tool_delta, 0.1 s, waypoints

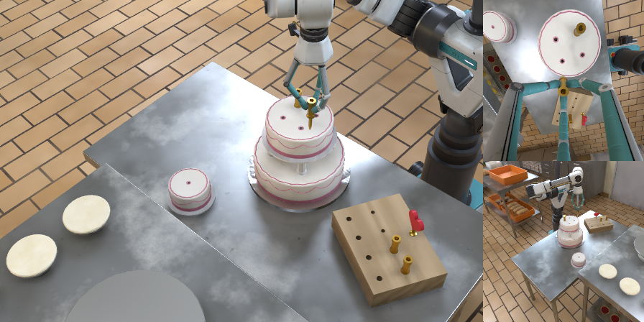R 108 971 1042, 0 100 -1, 100 0 0, 10, tips 0 -12 199, 10 6 199, -10 6 199. Base. Camera 1292, -4 74 67, 100 6 0

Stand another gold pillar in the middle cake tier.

R563442512500500500490t500513495i483489492m517490493 B500500500
